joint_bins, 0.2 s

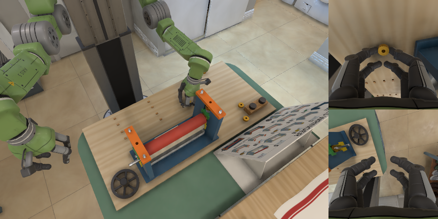R joints 20 0 93 18 123 144 -156, 516 -357 263, 0 1 -100, -20 -98 0, 33, tips 18 -25 147, 18 24 146, -18 24 147, -18 -24 146. L joints 2 -31 69 53 152 115 -53, 423 169 31, -4 -17 -99, 97 -23 0, 20, tips 18 18 146, 18 -18 146, -18 -10 143, -18 9 143. Torso joints 838. Base. Camera 851 -181 800, -48 26 -83, 51 86 -3

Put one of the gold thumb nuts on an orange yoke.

128 128 128 128 128 128 128 66 128 128 128 128 128 128 128 128 128 128 128 128 128 127 130 129 127 130 127 10 128 127 128 128 129 128 128 129 128 128 127 128 128 128 128 128
